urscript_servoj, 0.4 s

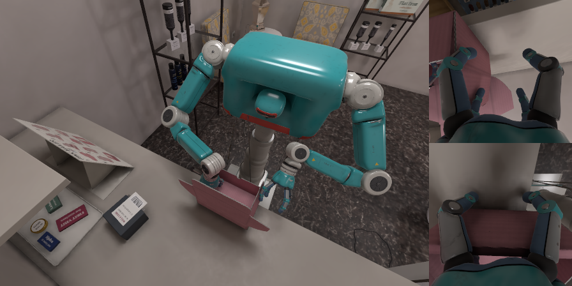R joints 44 25 -58 94 47 -99 -69, 403 -128 869, 1 -11 -99, -70 71 -8, 96, tips 0 -54 123, 54 0 123, 0 55 123, -55 0 123. L joints 26 36 -62 134 -4 -94 15, 377 146 956, 72 -5 -69, -33 85 -40, 96, tips 0 55 124, 57 0 123, 0 -55 123, -55 0 123. Torso joints 555. Base. Camera 745 63 1696, -56 -27 -79, -44 90 1
servoj([0.7705, 0.4316, -1.0100, 1.6433, 0.8187, -1.7359, -1.2047]) # right
rq_move(61) # right
set_thumb([0.000, -0.054, 0.123]) # right
set_index([0.054, 0.000, 0.123]) # right
set_middle([0.000, 0.055, 0.123]) # right
set_ring([-0.055, 0.000, 0.123]) # right
servoj([0.4581, 0.6326, -1.0859, 2.3407, -0.0750, -1.6485, 0.2654]) # left
rq_move(61) # left
set_thumb([0.000, 0.055, 0.124]) # left
set_index([0.057, 0.000, 0.123]) # left
set_middle([0.000, -0.055, 0.123]) # left
set_ring([-0.055, 0.000, 0.123]) # left
set_torso([0.555])
set_base([0.000, 0.000, 0.0000])

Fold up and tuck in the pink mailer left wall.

servoj([0.7652, 0.4135, -1.0503, 1.6225, 0.7663, -1.7287, -1.1763]) # right
rq_move(40) # right
set_thumb([0.000, -0.055, 0.123]) # right
set_index([0.054, 0.000, 0.124]) # right
set_middle([0.000, 0.065, 0.123]) # right
set_ring([-0.055, 0.000, 0.124]) # right
servoj([0.7972, 0.5826, -1.2837, 2.2029, 0.1717, -1.7111, -0.1766]) # left
set_index([0.055, 0.000, 0.123]) # left
set_torso([0.554])
set_base([0.000, 0.000, 0.0001])
